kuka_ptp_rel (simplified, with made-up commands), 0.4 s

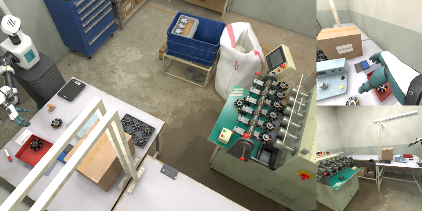R joints 71 38 90 33 -99 50, 622 -458 1125, 44 40 -81, 73 -68 7, 96, tips 16 -9 124, 21 102 125, 4 103 125, -12 103 122, -27 100 105. Torso joints 222. Base. Camera 1771 -655 2469, -26 46 -85, 87 50 0

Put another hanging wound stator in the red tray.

PTP_REL {A1 -0.09, A2 0.23, A3 0.00, A4 0.27, A5 0.11, A6 0.06}
SET_base({forward 21.1, left 85.1, turn_left 1.77})
